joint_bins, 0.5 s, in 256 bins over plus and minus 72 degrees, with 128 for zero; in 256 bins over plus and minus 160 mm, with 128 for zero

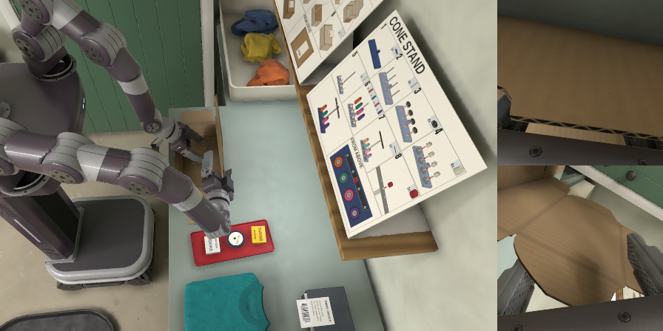R joints 14 90 -11 72 -103 -87 80, 545 -88 136, 8 98 -16, -61 17 78, 94. L joints -26 31 79 58 39 -30 -12, 484 57 21, 65 3 -76, -5 100 0, 80. Torso joints 754. Base. Camera 509 -706 1075, 11 54 -83, 99 -10 7

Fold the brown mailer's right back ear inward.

136 151 120 80 125 129 210 254 128 128 128 128 128 128 128 217 128 128 128 128
